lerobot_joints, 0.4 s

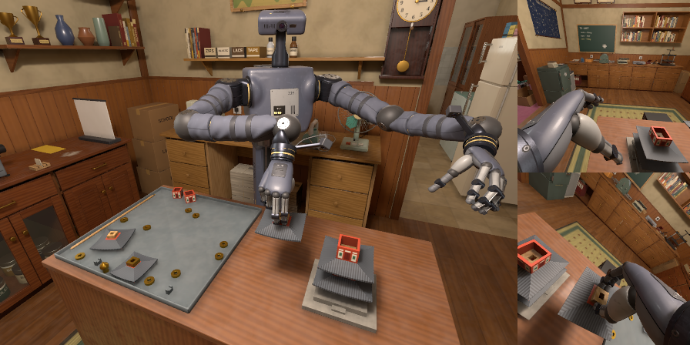R joints 79 34 -79 89 44 -91 83, 645 -195 207, 0 0 -100, 86 -52 0, 26, tips 14 25 124, 23 65 126, 6 66 125, -10 43 56, -22 41 51. L joints 73 17 -33 32 91 -58 -16, 787 145 293, 3 -70 -71, -93 24 -28, 96, tips 15 12 123, 21 -106 124, 4 -106 125, -13 -107 122, -28 -104 102. Torso joints 711. Base. Camera 1151 -387 580, -88 23 -42, 26 97 -1
{"right_j1.pos": 78.8, "right_j2.pos": 33.8, "right_j3.pos": -78.7, "right_j4.pos": 89.1, "right_j5.pos": 44.0, "right_j6.pos": -91.0, "right_j7.pos": 83.1, "right_grip.pos": 27, "right_thumb_x.pos": 14.5, "right_thumb_y.pos": 24.8, "right_thumb_z.pos": 124.2, "right_index_x.pos": 23.4, "right_index_y.pos": 65.4, "right_index_z.pos": 125.6, "right_middle_x.pos": 6.3, "right_middle_y.pos": 65.6, "right_middle_z.pos": 124.9, "right_ring_x.pos": -9.9, "right_ring_y.pos": 43.1, "right_ring_z.pos": 55.8, "right_little_x.pos": -21.7, "right_little_y.pos": 41.2, "right_little_z.pos": 51.3, "left_j1.pos": 73.4, "left_j2.pos": 17.3, "left_j3.pos": -33.2, "left_j4.pos": 32.1, "left_j5.pos": 91.1, "left_j6.pos": -58.2, "left_j7.pos": -15.7, "left_grip.pos": 100, "left_thumb_x.pos": 15.1, "left_thumb_y.pos": 12.0, "left_thumb_z.pos": 123.1, "left_index_x.pos": 21.1, "left_index_y.pos": -105.7, "left_index_z.pos": 124.2, "left_middle_x.pos": 4.0, "left_middle_y.pos": -106.2, "left_middle_z.pos": 125.3, "left_ring_x.pos": -12.5, "left_ring_y.pos": -106.9, "left_ring_z.pos": 121.5, "left_little_x.pos": -28.1, "left_little_y.pos": -104.4, "left_little_z.pos": 102.2, "t1.pos": 711.0, "forward.pos": 0.0, "left.pos": 0.0, "turn_left.pos": 0.0}

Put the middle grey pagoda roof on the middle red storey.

{"right_j1.pos": 83.3, "right_j2.pos": 10.6, "right_j3.pos": -79.5, "right_j4.pos": 59.0, "right_j5.pos": 42.6, "right_j6.pos": -89.7, "right_j7.pos": 82.1, "right_grip.pos": 12, "right_thumb_x.pos": 16.1, "right_thumb_y.pos": 44.7, "right_thumb_z.pos": 118.4, "right_index_x.pos": 22.7, "right_index_y.pos": 55.1, "right_index_z.pos": 123.1, "right_middle_x.pos": 5.5, "right_middle_y.pos": 57.6, "right_middle_z.pos": 121.3, "right_ring_x.pos": -10.0, "right_ring_y.pos": 43.4, "right_ring_z.pos": 55.5, "right_little_x.pos": -21.3, "right_little_y.pos": 41.3, "right_little_z.pos": 51.5, "left_j1.pos": 73.4, "left_j2.pos": 17.3, "left_j3.pos": -33.2, "left_j4.pos": 32.3, "left_j5.pos": 91.1, "left_j6.pos": -58.2, "left_j7.pos": -15.6, "left_grip.pos": 100, "left_thumb_x.pos": 15.1, "left_thumb_y.pos": 12.0, "left_thumb_z.pos": 123.1, "left_index_x.pos": 21.1, "left_index_y.pos": -105.7, "left_index_z.pos": 124.2, "left_middle_x.pos": 4.0, "left_middle_y.pos": -106.2, "left_middle_z.pos": 125.3, "left_ring_x.pos": -12.5, "left_ring_y.pos": -106.9, "left_ring_z.pos": 121.5, "left_little_x.pos": -28.1, "left_little_y.pos": -104.4, "left_little_z.pos": 102.2, "t1.pos": 710.8, "forward.pos": 0.0, "left.pos": 0.0, "turn_left.pos": 0.0}
